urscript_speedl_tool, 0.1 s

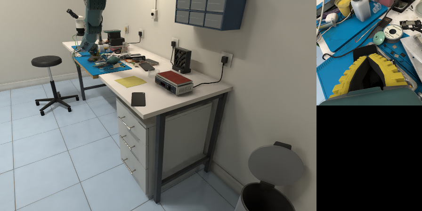R -510 431 1623, -5 66 75, 100 0 7, 0. Base. Camera 1218, 2 49 87, 100 -3 0

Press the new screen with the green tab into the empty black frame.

speedl(in_tool([-0.012, 0.000, 0.013, 0.00, 0.00, 0.00]), a=5)
rq_move(255)
set_base([0.000, 0.000, 0.00])
